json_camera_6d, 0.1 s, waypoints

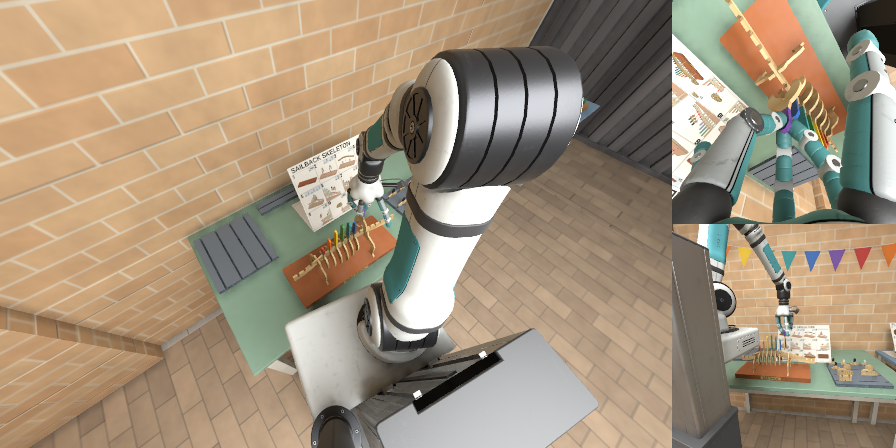R 87 -49 798, -1 56 83, -81 48 -33, 3, tips 0 -9 146, 93 -30 144, 6 8 147, -6 8 147, -96 -31 142. Base. Camera 913, 0 -56 -83
{"arm": {"position": [0.087, -0.049, 0.798], "rotation": [0.581, 0.679, -0.448, -0.814, 0.477, -0.332], "gripper": 0.003, "thumb": [0.000, -0.009, 0.146], "index": [0.093, -0.030, 0.144], "middle": [0.006, 0.008, 0.147], "ring": [-0.006, 0.008, 0.147], "little": [-0.096, -0.031, 0.142]}, "base": [0.000, 0.000, 0.000]}

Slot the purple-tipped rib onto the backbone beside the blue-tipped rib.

{"arm": {"position": [0.087, -0.026, 0.830], "rotation": [0.604, 0.661, -0.445, -0.797, 0.499, -0.340], "gripper": 0.000, "thumb": [0.000, 0.004, 0.137], "index": [0.094, -0.031, 0.143], "middle": [-0.001, -0.002, 0.139], "ring": [0.002, -0.002, 0.139], "little": [-0.096, -0.031, 0.142]}, "base": [0.000, 0.000, 0.000]}
